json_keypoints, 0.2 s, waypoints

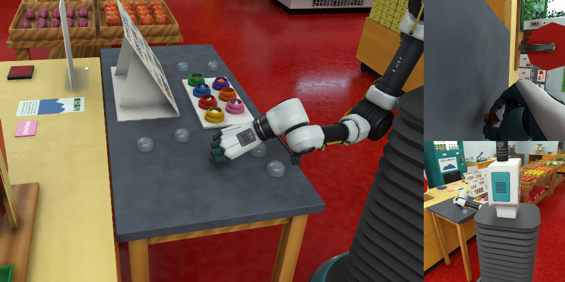R 512 -387 843, 6 -71 -70, 100 8 0, 10, tips 15 29 124, 15 64 126, 6 44 69, -10 41 61, -22 40 55. Base. Camera 1090 280 1463, -54 -65 -55, -79 61 5
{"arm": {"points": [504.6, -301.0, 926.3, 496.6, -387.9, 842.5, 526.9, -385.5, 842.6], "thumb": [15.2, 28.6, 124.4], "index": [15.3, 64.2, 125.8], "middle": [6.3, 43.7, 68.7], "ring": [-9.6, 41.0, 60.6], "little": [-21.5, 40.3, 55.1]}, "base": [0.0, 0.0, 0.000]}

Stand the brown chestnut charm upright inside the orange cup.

{"arm": {"points": [504.5, -300.2, 919.4, 501.7, -386.7, 835.6, 521.7, -385.1, 835.7], "thumb": [15.2, 34.7, 122.9], "index": [16.0, 58.4, 124.5], "middle": [6.2, 43.6, 69.0], "ring": [-9.7, 41.2, 60.5], "little": [-21.3, 40.3, 55.0]}}
